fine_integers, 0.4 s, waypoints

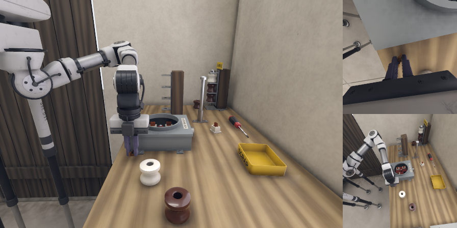R 593 -114 33, -1 0 -100, 100 2 -1, 12. Base. Camera 708 -596 330, 2 94 -33, 100 -2 1
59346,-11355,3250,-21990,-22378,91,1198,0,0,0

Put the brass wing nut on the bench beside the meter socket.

59420,-11352,1429,-22010,-22295,77,5,-1,4,0
